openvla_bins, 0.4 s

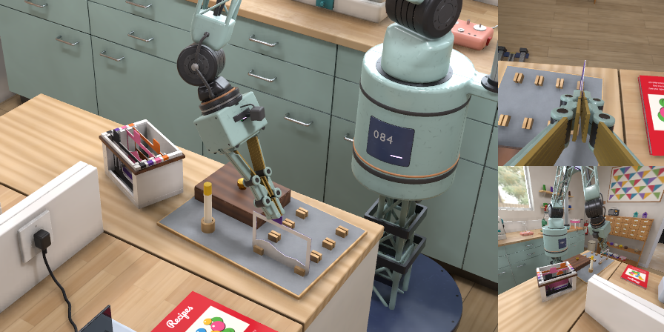R 49 88 1745, 43 88 20, -61 44 -66, 1. Base. Camera 1210, 2 -82 -57

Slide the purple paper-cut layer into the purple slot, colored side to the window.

128 118 121 128 128 128 0 128 128 128
